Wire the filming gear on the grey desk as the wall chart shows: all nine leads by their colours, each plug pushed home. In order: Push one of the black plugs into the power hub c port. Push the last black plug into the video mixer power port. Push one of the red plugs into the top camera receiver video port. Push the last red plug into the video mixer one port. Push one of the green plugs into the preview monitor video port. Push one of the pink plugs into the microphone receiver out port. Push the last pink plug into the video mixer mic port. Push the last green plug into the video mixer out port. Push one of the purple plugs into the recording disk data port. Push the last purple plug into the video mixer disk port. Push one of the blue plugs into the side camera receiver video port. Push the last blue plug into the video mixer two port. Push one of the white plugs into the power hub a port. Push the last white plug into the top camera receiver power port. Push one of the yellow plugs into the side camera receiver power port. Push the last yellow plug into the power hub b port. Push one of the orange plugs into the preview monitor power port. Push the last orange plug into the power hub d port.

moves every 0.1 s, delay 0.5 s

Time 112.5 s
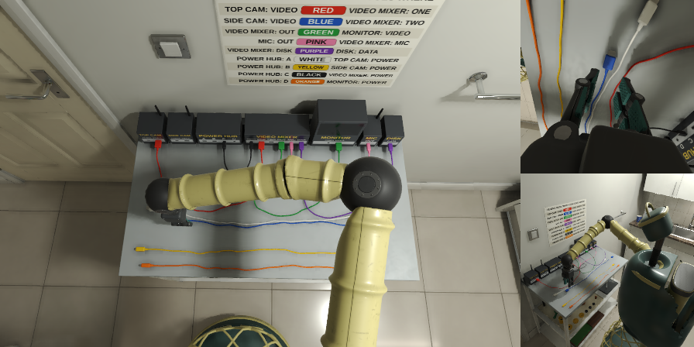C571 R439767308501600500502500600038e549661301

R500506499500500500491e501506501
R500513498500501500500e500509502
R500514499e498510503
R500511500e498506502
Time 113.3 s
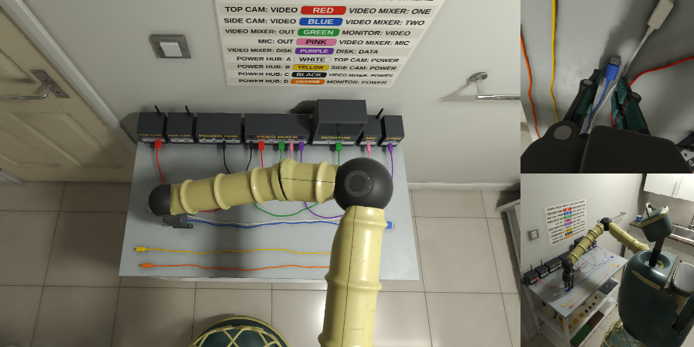C571 R439774308500600500503500600029e548665303

hold
hold
hold
R499493500
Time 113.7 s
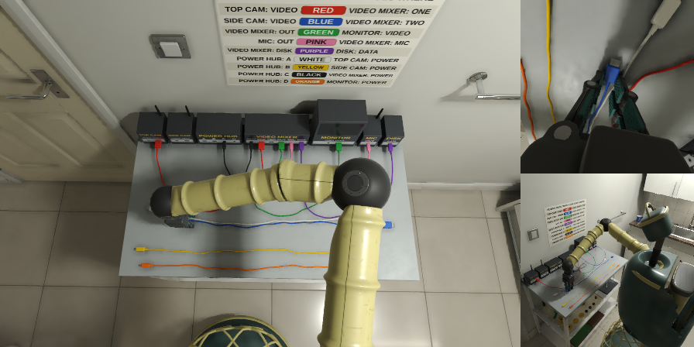C571 R439775308500600500503500600020e548666303

R499483500500501500500
R499471503500509500500e505486496
R500465508500518500500
R499470520499526500500
R497478532499532500500e497489497
R497489537500535500500e495495499
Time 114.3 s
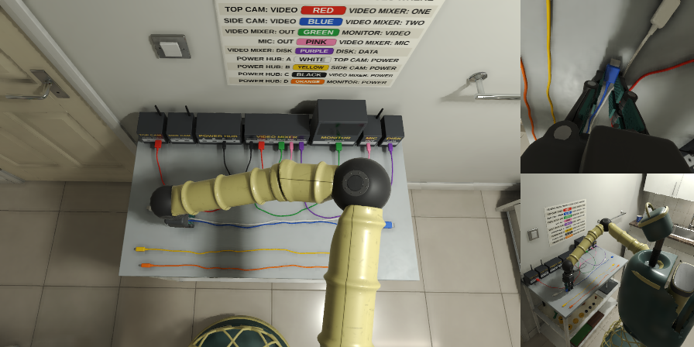C571 R439773308500600500504500600020e548664302

R497496539501536500500e491499501
R497499538501536500500e489498501
R497500537501536500500e488498501
R497500538501536500500e487501502
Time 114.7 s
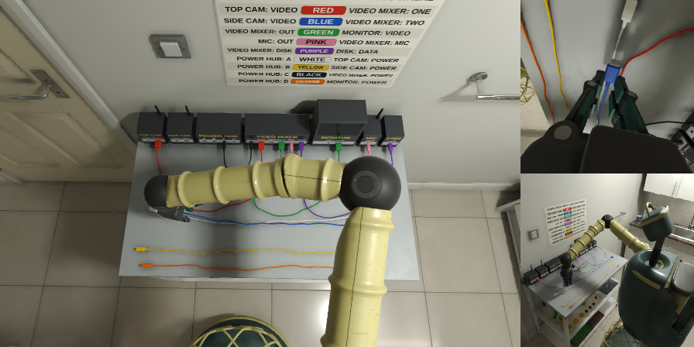C571 R439760314500600500535500594020e549657300

R497501539501535501500e486502502
R497505539501532501500e484505503
R498510537501528500500e484509504
R499516529501519500500e486512505
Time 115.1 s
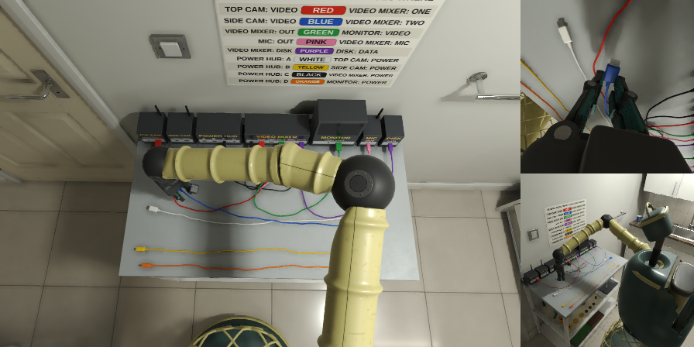C571 R437758333501600500583500555020e544656301

R500519520501511500500e489514505
R500516513
R500512509
R500508506
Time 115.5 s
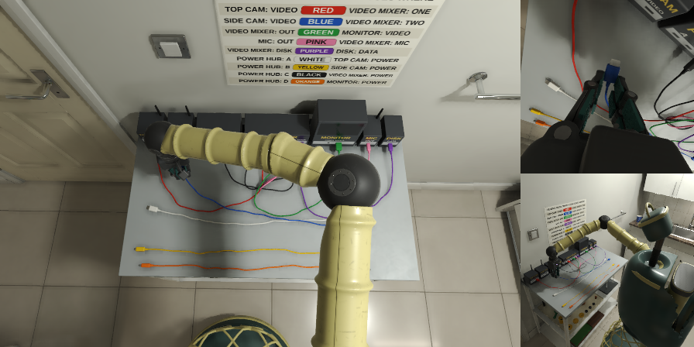C571 R436759348500600499599500514020e537659302

R500504505
R500502504
R500501503
R500500502
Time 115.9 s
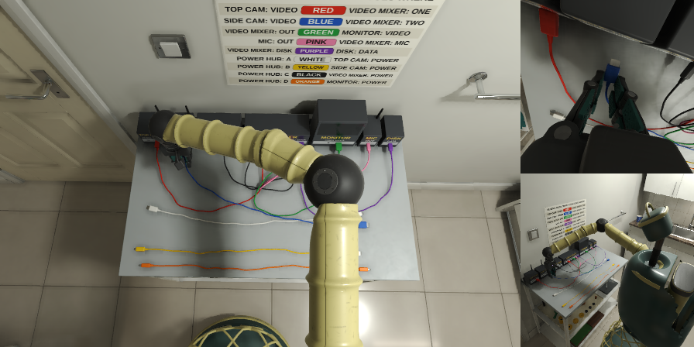C571 R436766357500600500600500499020e534665304

hold
hold
R499499501
R499499504
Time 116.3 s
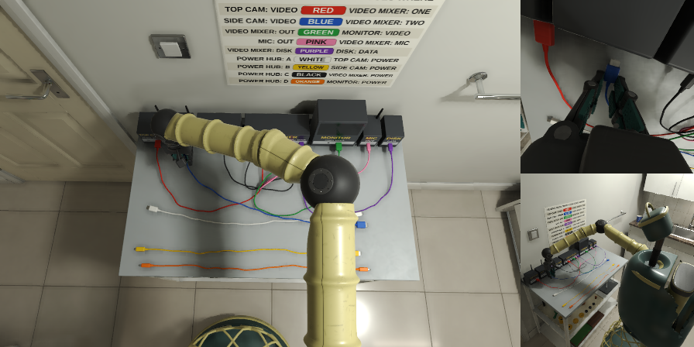C571 R436768359500600500600500499020e533666304

R498500507500501500500
R499501509
R499500510
R500500511
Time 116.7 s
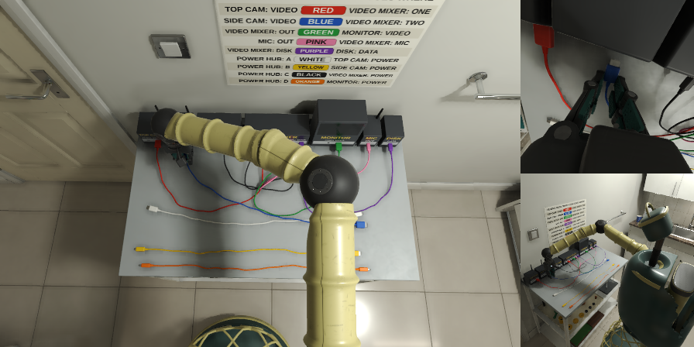C571 R436768360500600500600500500020e533666304

R500499511
R501500511
R501500510
hold
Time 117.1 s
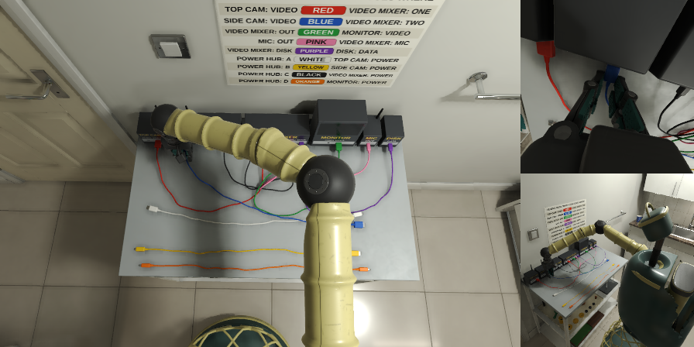C571 R435768364500600500600500499020e531667304

hold
hold
R501500507
hold
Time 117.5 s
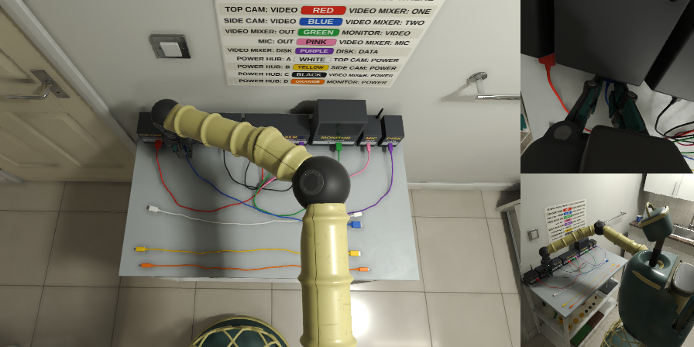C571 R435768366500600499600500498020e529668305

R501500508
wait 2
R501500504
R501500501502500500510
R502499501501500500506
R501499500
R500499499
R500498498
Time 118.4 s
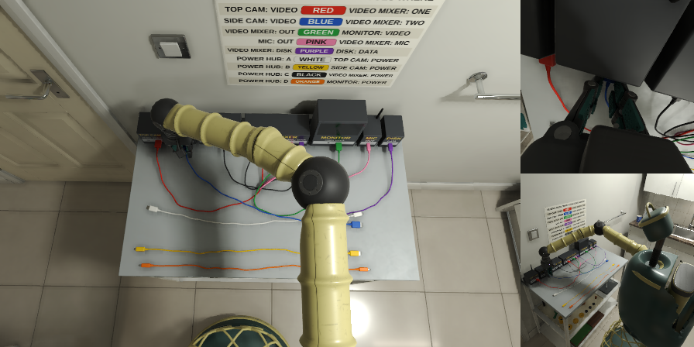C571 R435768366500600499600500499020e529668305

R500491495
R503481490501500500512
R515476482501503500500e523479494
R529477477500507500500
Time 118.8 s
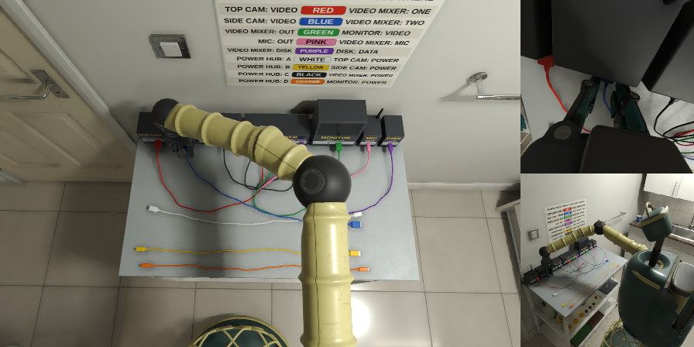C571 R436768366500600500600500499026e529668305

R543486475499511501500
R552495475499514501500e552479486
R557499475499516500500e553484485
R558500475499518500500e551484482
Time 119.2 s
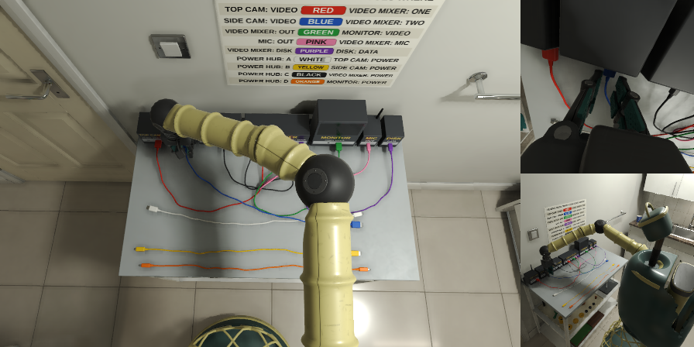C571 R437763363500600501600500498035e535661303

R557500475499520500500e549484479
R557500475499521500500e548486477
R558500476499522499500e547486475
R558500476499523499500e546488473
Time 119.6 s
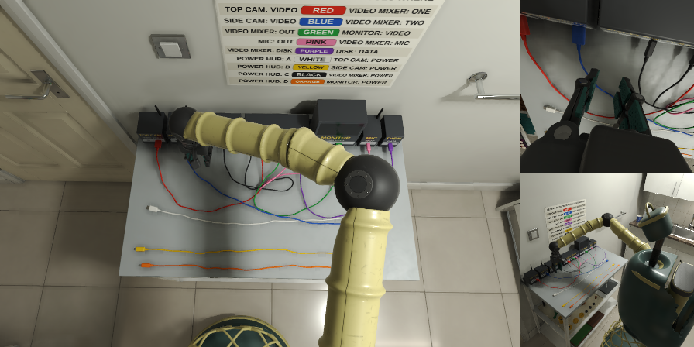C571 R460758351500600501597501477038e556651297

R557500475499524500500e546490471
R557500475499524500500e545492469
R557500476499524500500e544493467
R557500476499524499500e544495464
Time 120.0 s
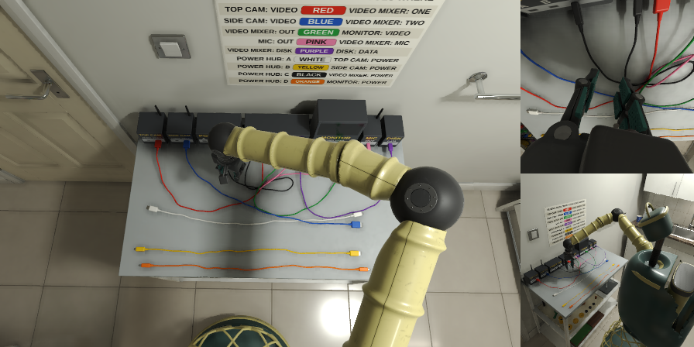C571 R482758341499600501587501451038e578644286

R558500476499524499500e545498461
R558500475500523499500e544501459
R558500475500522499500e543503456
R558500476499521500500e542507454
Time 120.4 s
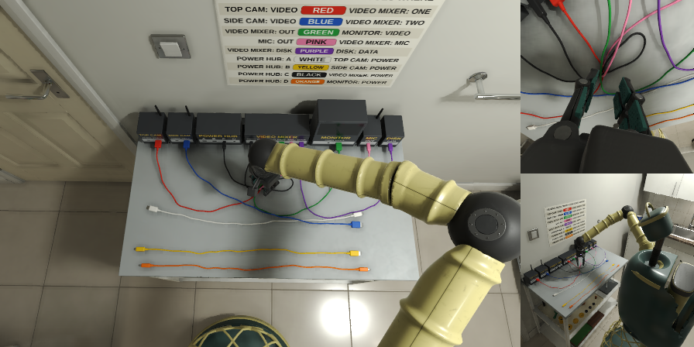C571 R507758331499600501564501424038e599640272

R557500476499519500500e542512451
R556501476499517499500e540517451
R551504478499514499500e535520454
R544508481500511499500e529521460
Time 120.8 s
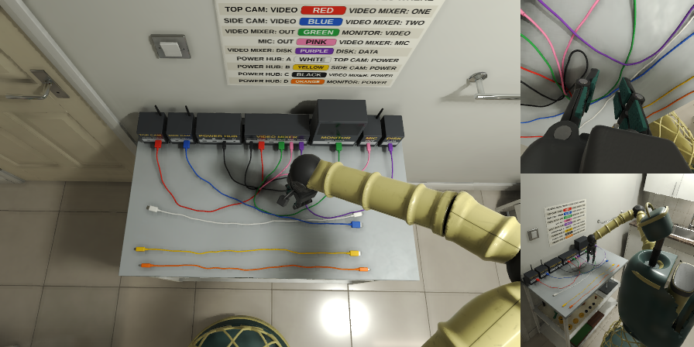C571 R536758319500600501530501405038e619641254

R531516487499508498500e519520477
R518522492499506499500e509514492
R509522497e502507501
R502516500e498502506
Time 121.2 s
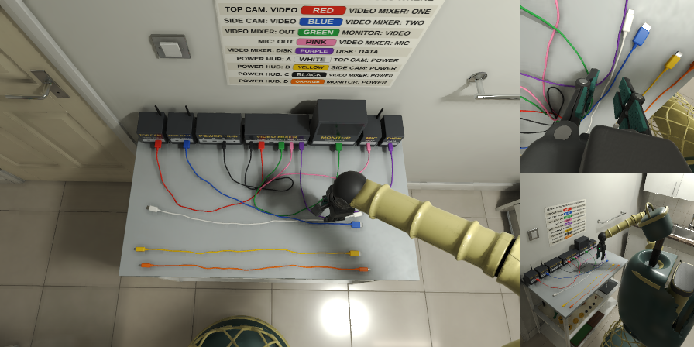C571 R558758310499600501507501400038e638648232

R500508500e498501505
hold
hold
hold
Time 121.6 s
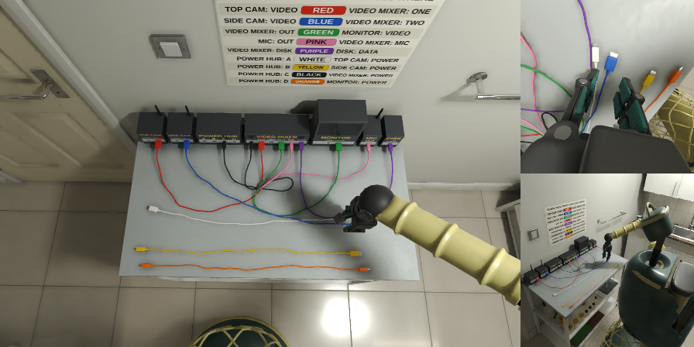C571 R570767305499600500496500400038e643655225

R507500499500500500491
R515501499
R521501499
R522502499e511512482
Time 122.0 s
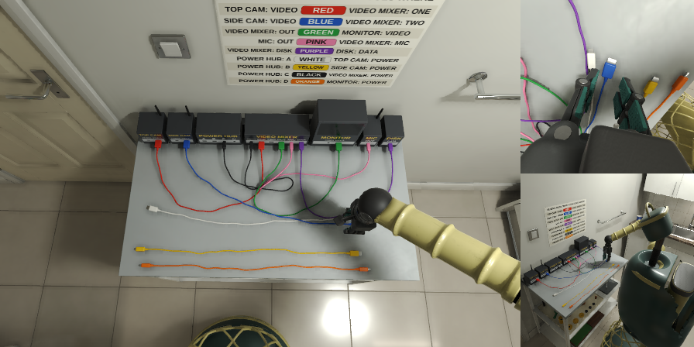C571 R570769305500600500496500400038e643655226

R519503499500500499500e509513486
R515504500
R509507500
R503510499
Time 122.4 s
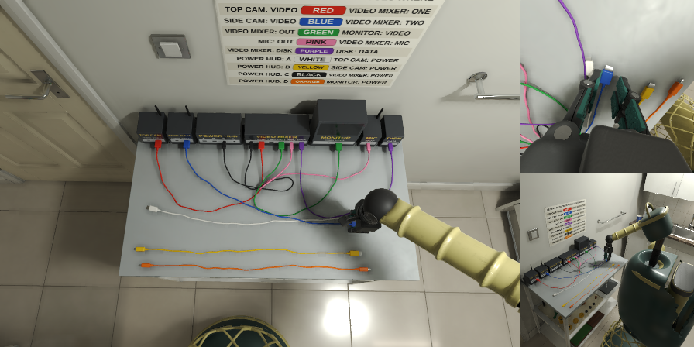C571 R577769304499600500496500400029e646658222

R500511499
R499509500
R497504500
R493501500
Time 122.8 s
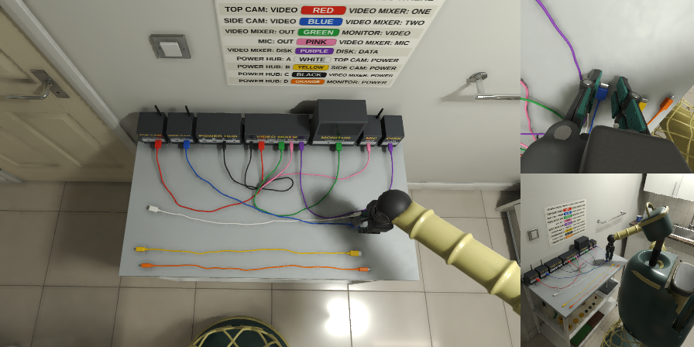C571 R583772304500600500496500400029e649663217

R488500500
R483499501
R481499501e493492513
R481500501e493495514
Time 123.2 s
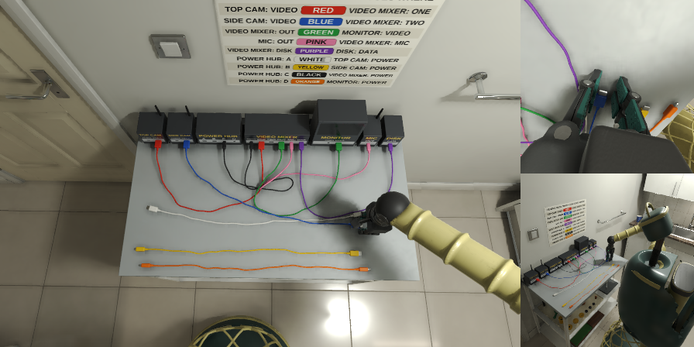C571 R582775304500600500495500400029e648662219

R481499501
R482500501
R488500502
R495501501500500501471
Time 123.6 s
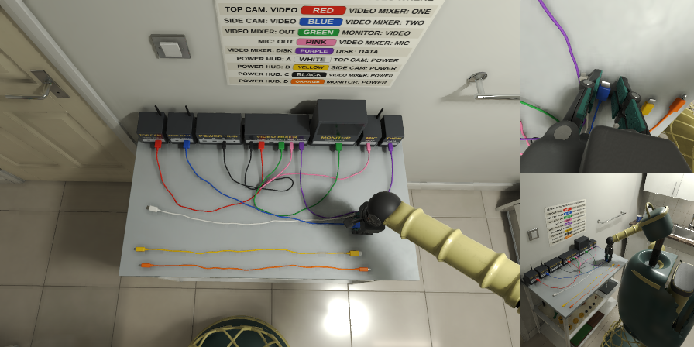C571 R575775304500600500495500400029e645659225

hold
R500501500
hold
hold
